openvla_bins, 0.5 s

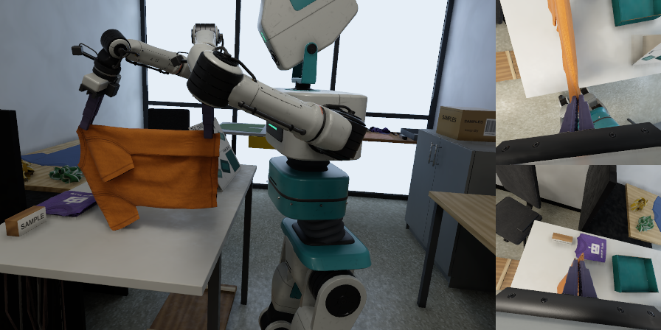R -474 -119 1048, -49 77 41, 13 -40 91, 4. L -110 -89 1008, -1 91 41, 13 -40 91, 4. Base. Camera 480, 4 -97 -24

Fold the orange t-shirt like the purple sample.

128 127 127 128 128 128 0 128 128 128 128 128 128 0 128 128 128
